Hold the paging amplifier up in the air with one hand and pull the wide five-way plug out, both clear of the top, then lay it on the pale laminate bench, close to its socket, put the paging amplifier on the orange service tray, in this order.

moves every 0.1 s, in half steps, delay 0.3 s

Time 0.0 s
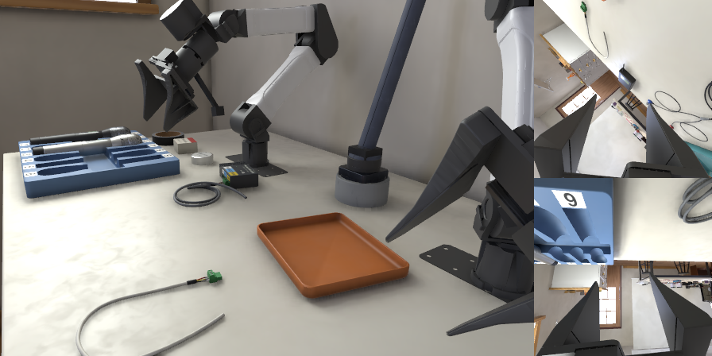C519 R441539447442568455571516432075 L528541312417555491547559434075

hold
R498498499499502497500 L490500515496508500500
R497494497497506492494 L474502539492520499500
R496488494494512483500 L452502572486534499500
R493478491489518474496 L432504602477548498500
R491468486484522470500 L424508621474554496500
R491468484483524466497 L420508627471556497500
R496472483482524463500 L422508626471554497500
R500476483482526458496 L423508624469552496500
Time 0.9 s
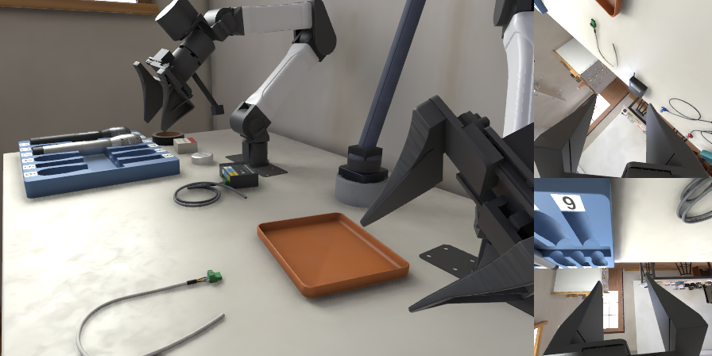C519 R440539446445572457569510428065 L521541323416554504531555422075

R502478484482526458500 L426510621469550496500
R505478483482526458496 L429512620468548498500
R507478483482526458500 L429512616468546500500
R507476483481526456496 L424504616466548504500
R505474483481526456500 L421492617465548508500
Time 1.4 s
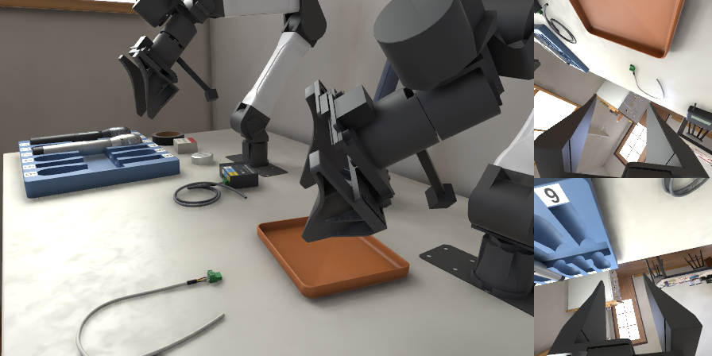C519 R436534444453578458558491419054 L507542352425558532492541409075

R505472483481526456497 L424488621466550510500
R505472483483526457500 L433492626467552513500
R507472483483526457497 L443496634468554511500
R505472483483526457500 L454500639468556509500
R505472483481526456500 L461500637468556509500
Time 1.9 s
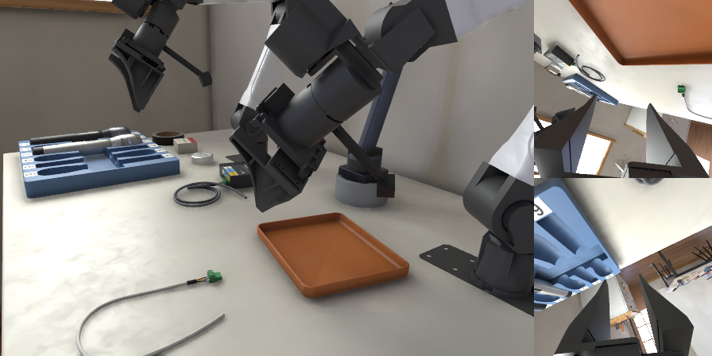C519 R435530441464583457541473413047 L498544379442566547460527413075

R503472482481528456500 L470502636467556506500
R502472479481528456500 L480508638466558504500
R502470479481528456500 L487516643467558502500
R502470479481526456497 L495524644466558499500
R503470482483526457497 L498532635467556498500
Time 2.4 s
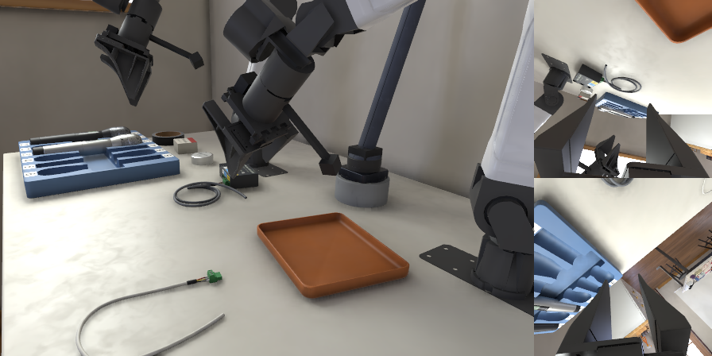C519 R433526439476585454521458412044 L491543407457572555430512430075

R503470482484524459500 L500538627469552496500
R507474483484522464500 L500546599472540495500
R506478485486518469500 L502556565478528496500
L505554532
L506542507486508497500
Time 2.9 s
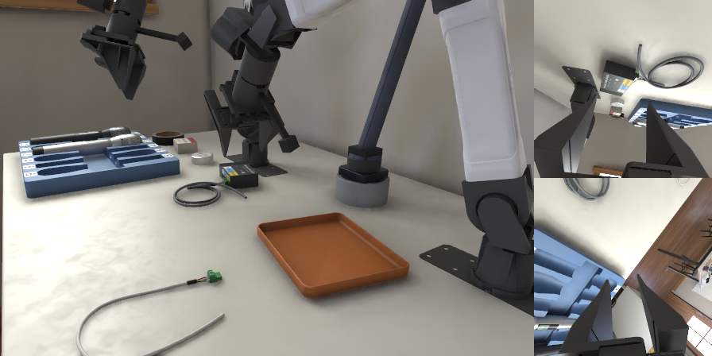C519 R431522436487585449498449414041 L487545437475579556410502457075

R503490493
hold
R500490496496504494500 L495506502
R498492495 L490514509
L479530522499498504500
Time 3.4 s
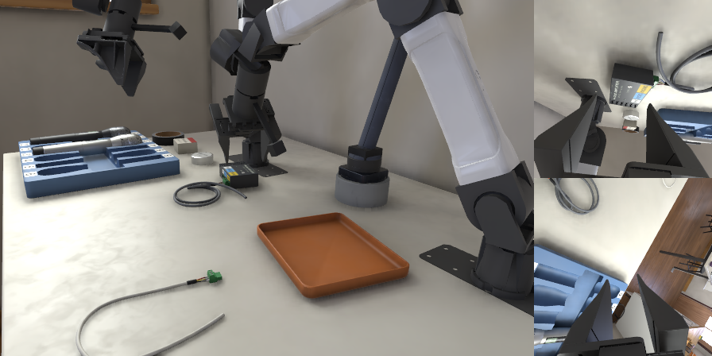C519 R432520435492584447488446417041 L488552443481583553406501465075

L473544530500498504500
L475556537
L478558541501498503500
L481548544
L482532540
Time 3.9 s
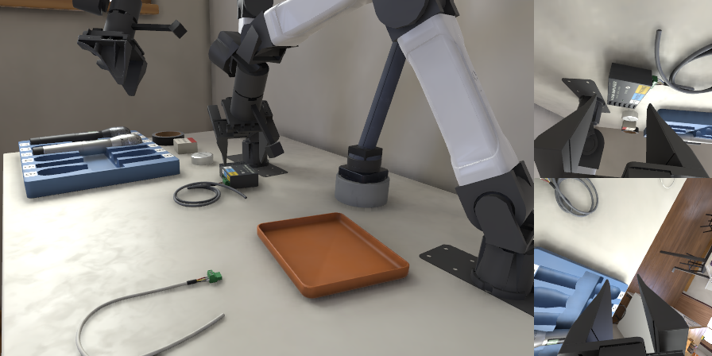C519 R433520435492584447487446417041 L487555444481583552407501464075

hold
L487506523
L489502517503496503460
L490502515503496503460
L490504513503496503460
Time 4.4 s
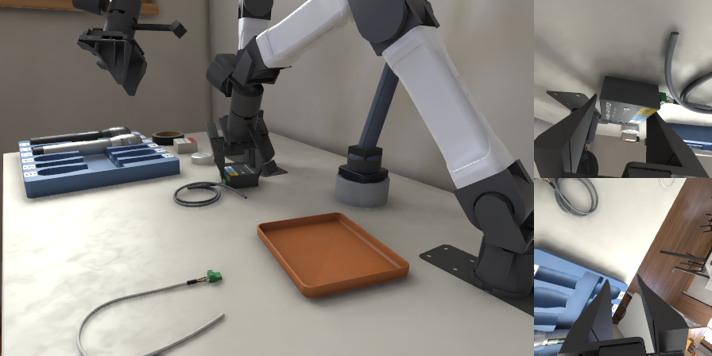C519 R432520435492584447487446417041 L485563448482584552406501465075

L490504513501498503490
L490504513501498503490
L490504513501498503490
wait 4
L506486485502502501500
L518470455501506498500
L523464432502510501500
L527462414504516501500
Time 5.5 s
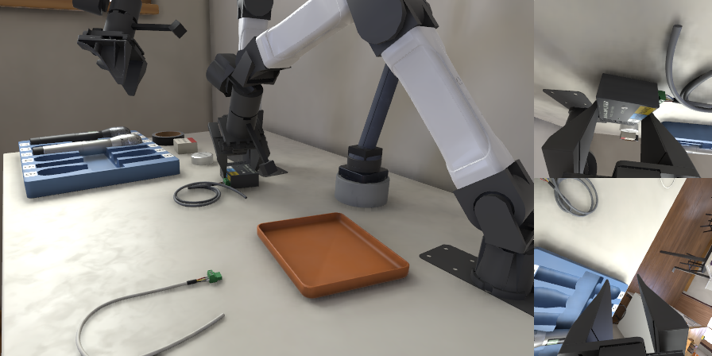C519 R432520435492584447487446417041 L485562449480583552407501464060

L518468417507516505500
L509476433
L506486457510514508500
R497494497 L503492482512514509515
L500492496
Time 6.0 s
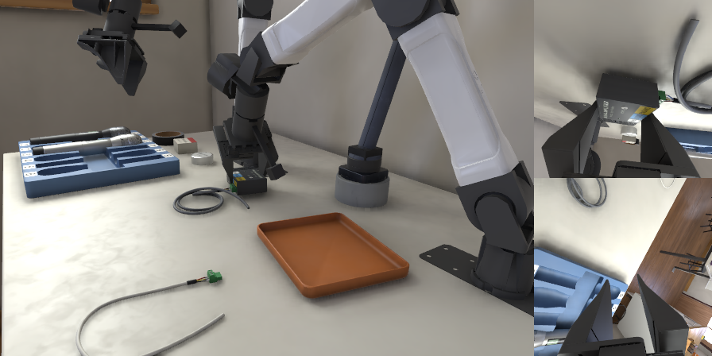C519 R432520435492584447487446417041 L489562434485585551406503467060

L497490501508508507500
L495488502
hold
hold
hold
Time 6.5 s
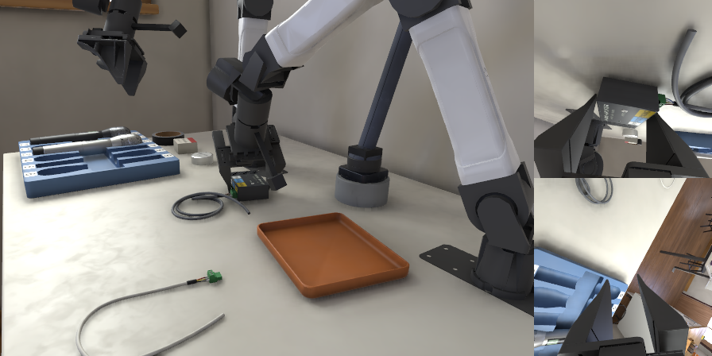C519 R432520435492584447487446417041 L490564431486584553404502472075

hold
L498494516497500501500
L498502532489496496500
L495502545484494496500
L488506553483492495500
L496514543481492493500
L502520527482492491500
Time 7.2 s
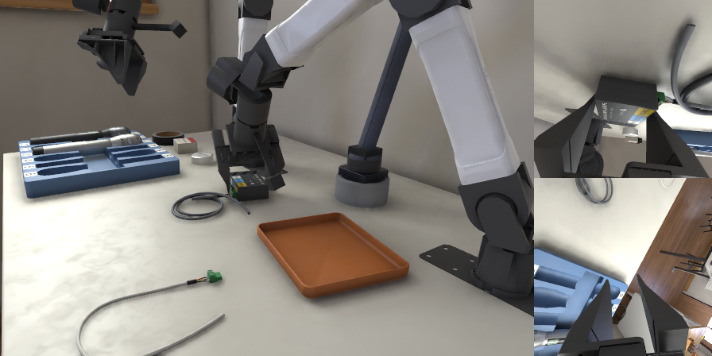C519 R432520435492584447487446417041 L490563433485584552404501472075

L505520510484492492500
hold
L506516496
L505514498491496496460
L503512499494498498460
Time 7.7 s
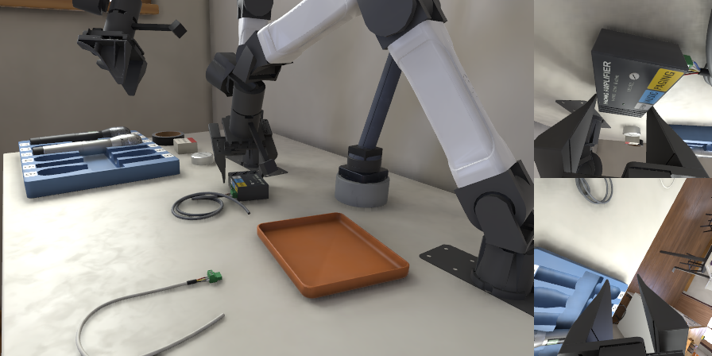C519 R432520435492584447487446417041 L487562442485587547405500470075

L504512501494498498460
L504512501496498499490
L504512501496498499490
L504512501496498499490
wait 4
R516494482498496493500 L507486494
R537492467498490488500 L510458485494500498500
R564490446498482482500 L520428467489502500500
R590488430501476477500 L529402447483504504500
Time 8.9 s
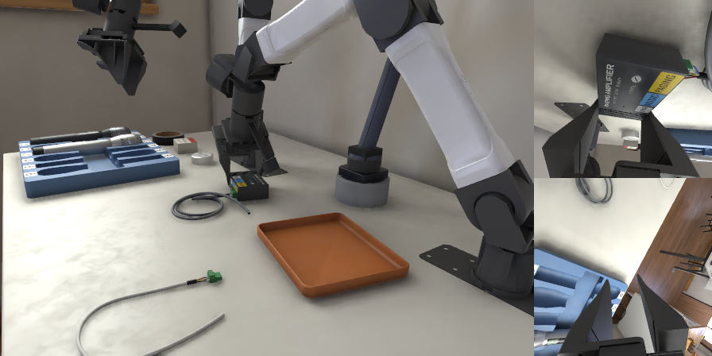C519 R432520435492584446487446417041 L488563441485588545405500469059

R605488423502474473500 L535386428478510513500
R613488422503474471500 L540382410470514521500
R611490421504476469500 L541394400464520527500
R609494420504476467500 L548422390456522525500
R606496417505478465500 L552454379446522522500
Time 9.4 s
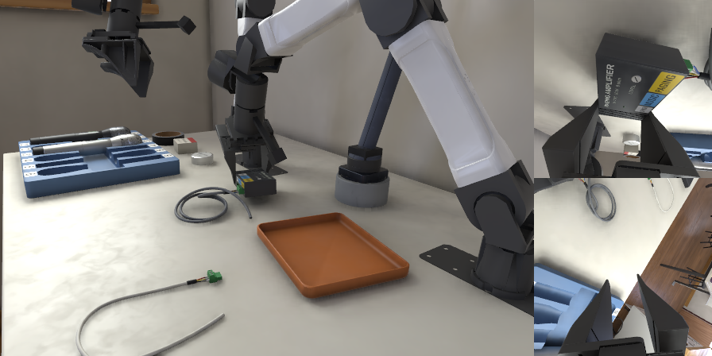C519 R445519425507585448495448415041 L492556434488592537405500470059

R602494416505476465500 L549470375443522520500
R601488413504476467500 L541472379444520521500
R600482415502476468500 L533468388450520523500
R599482417502478468500 L524464406459518522500
R599484419504478467500 L514464426468516522500
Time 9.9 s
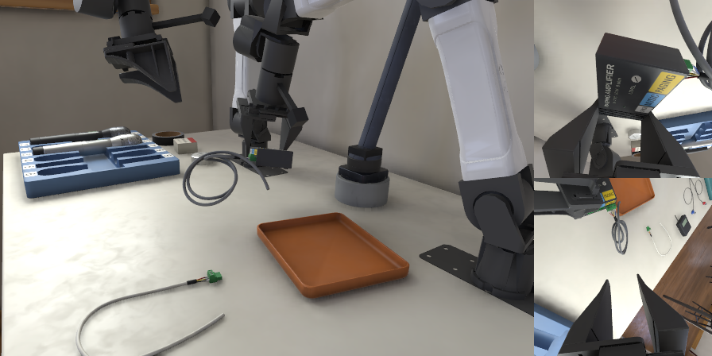C519 R465520411531584455504451413041 L500546417480596518403483483059

R591490426505480470500 L507470449476512516500
R583498436504484474500 L501476466
R566506453
R548512465
R526510472
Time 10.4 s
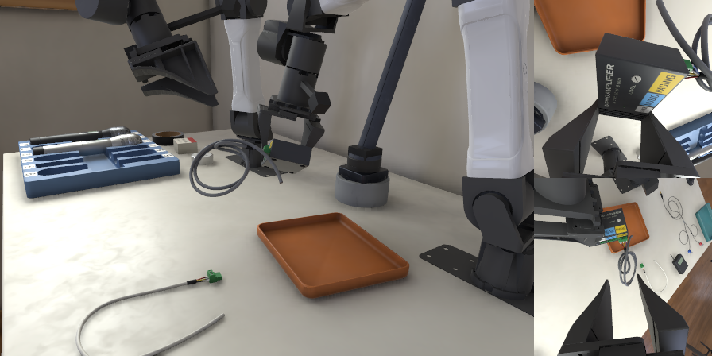C519 R482519396550578464512452413041 L505543405474596501404474495059

R514512482500502494500
hold
hold
R516528487506496491500
R528550483511492487500
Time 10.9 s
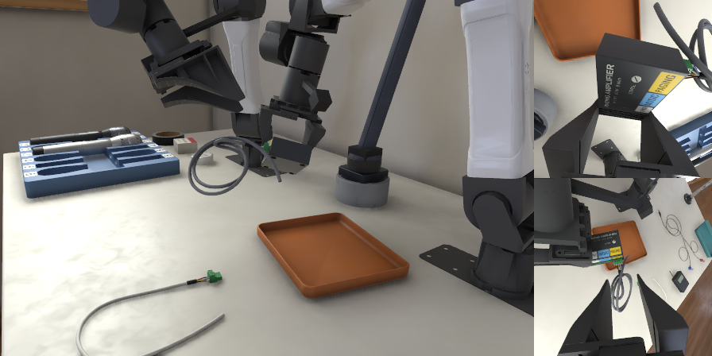C519 R489520392555576466512452413041 L505543404473596500404473496059

R537568478515490484500
R541576478517488485500
R540566481513492488500
R537552482
R536540486503498493500
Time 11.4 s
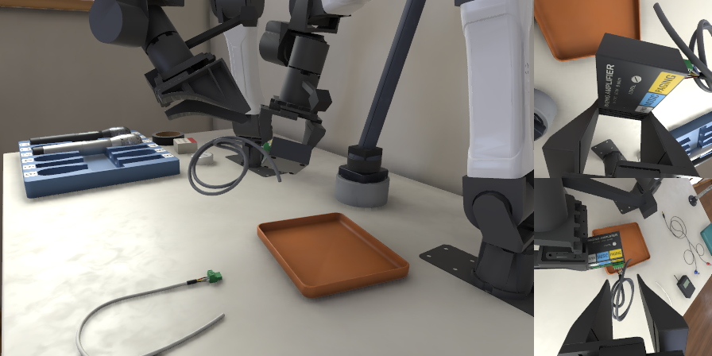C519 R493527390560575472514456411041 L505543404473596500404473496059

R533532487
R525524486
hold
hold
hold
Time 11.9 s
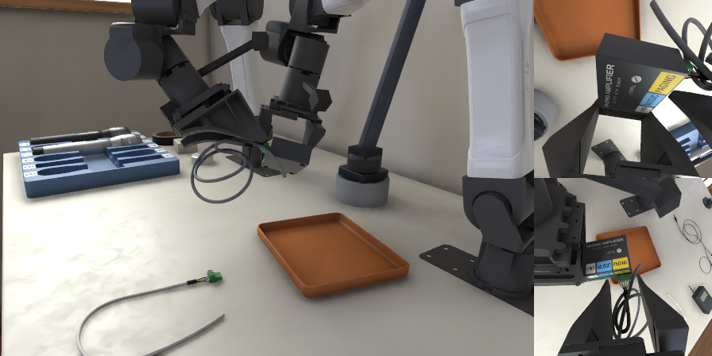C519 R498534388562575477516459410041 L505543404473596500404473496059

hold
hold
hold
hold
hold
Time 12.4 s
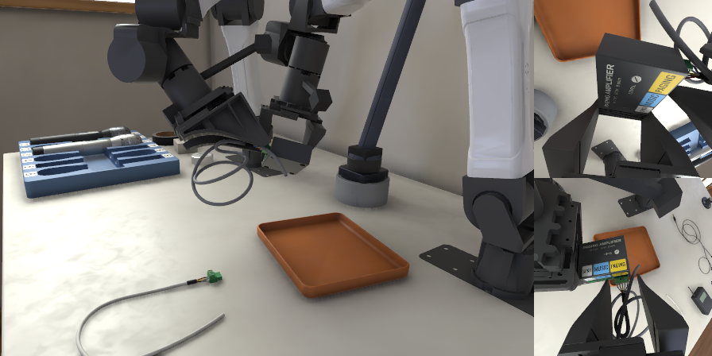C519 R498534387561575476516458411041 L505543404473596500404473496059

hold
hold
hold
R509496499497500497500
R510484502495500496500
R511480504493502497500
R513478505493502497485
R513478505
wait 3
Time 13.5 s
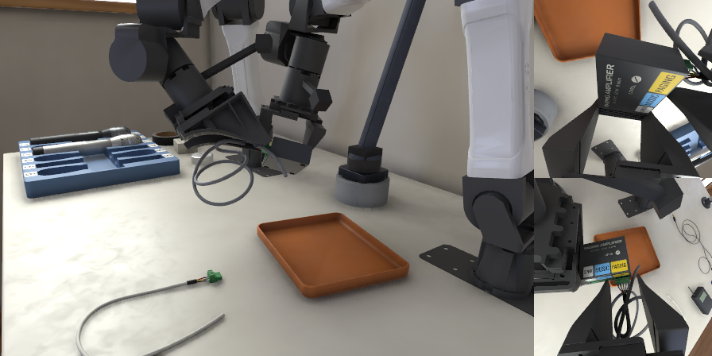C519 R499533388561575475515458411041 L505543404473596499404473496059

hold
hold
hold
hold
hold
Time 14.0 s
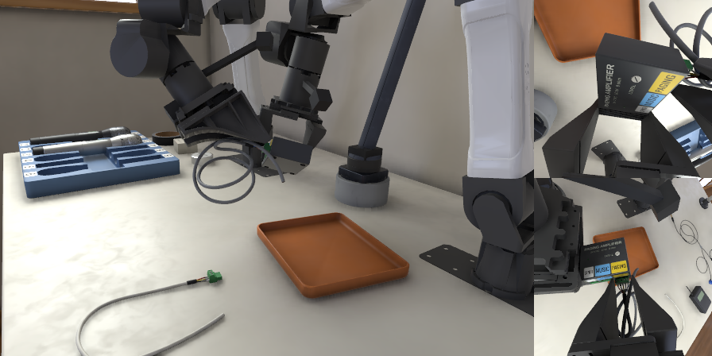C519 R499533388561575474515457411026 L505543403473596499404473496059

hold
hold
R510494502497498497496
R508502501498496495500
R508508501
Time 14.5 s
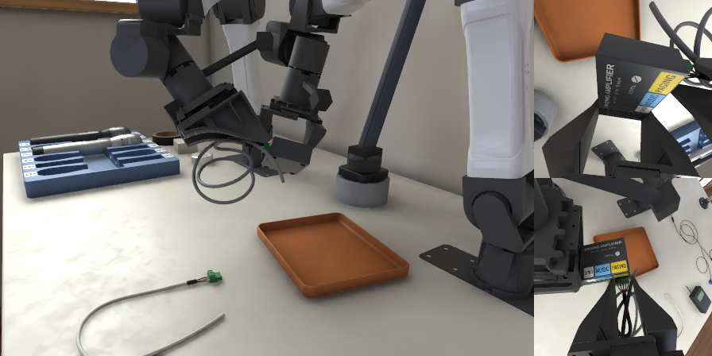C519 R499533388561575474515457411026 L505543403473596499404473496059

R507514498500496494500
R506520496
R507522494
hold
R506518496
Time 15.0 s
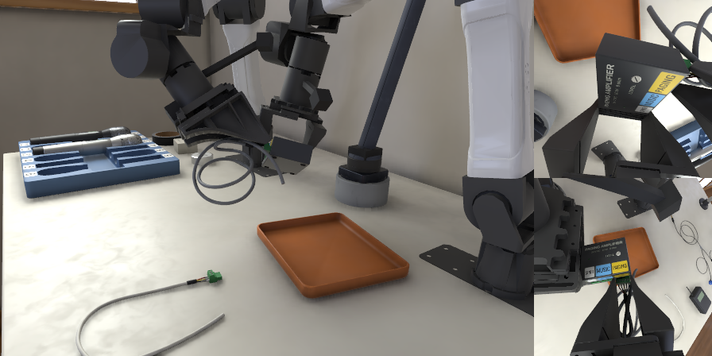C519 R499533388561575474515457411022 L505543403473596499404473496059

hold
R505514498
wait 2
R505516498
R505518498501498496490
R505518498501498496490
R503518497501498496490
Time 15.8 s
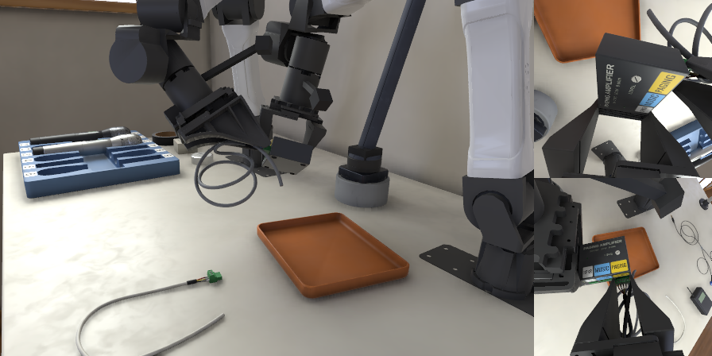C519 R499534387562574474515457411022 L505543403473596499404473496059

R503518497501498496490
R503518497501498496491
hold
hold
hold
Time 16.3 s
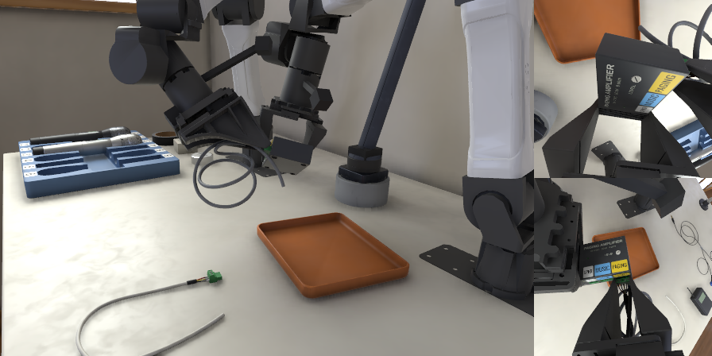C519 R499534387562574474515457411019 L505543403473596499404473496059

hold
R490510492499502504500 L518498492498498495500
R475506486494506509500 L544516487497492480500
R462504481492508514500 L567522481495486470500
R451506476490510520500 L591526476492482460500
R441506475487510521500 L606528471492478454500
R432506471486512525500 L620528468490474449500
R424506470485514526500 L632528464488470444500
R414506466484516530500 L647528461486468438500
R406506465483518532500 L659528455484464431500
R399506462480520535500 L672526450482460426500
R395506461 L680526446481458424500
R391506459479520537500 L687526445480456421500
hold
R391506461 L685524446
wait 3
